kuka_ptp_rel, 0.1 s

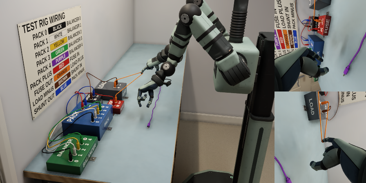R joints 147 -4 17 130 35 20 -5, 478 -226 108, 9 -50 -86, 99 17 0, 42, tips 13 14 105, 24 101 97, 5 36 62, -8 34 56. L joints 142 -7 30 129 52 12 8, 455 200 94, 1 55 -84, -100 7 4, 13, tips 12 -21 104, 13 -57 105, 5 -37 63, -8 -33 56. Torso joints 685. Base. Camera 273 1374 678, 17 -90 -40, -98 -18 1

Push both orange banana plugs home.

R: PTP_REL {A1 0.04, A2 0.15, A3 -0.11, A4 0.14, A5 -0.07, A6 0.18, A7 -0.08}
R: GRIP(29.4)
L: PTP_REL {A1 0.10, A2 -0.07, A3 0.09, A4 0.03, A5 0.06, A6 -0.11, A7 0.05}
L: GRIP(12.9)
SET_base({forward -0.2, left -0.1, turn_left 0.04})
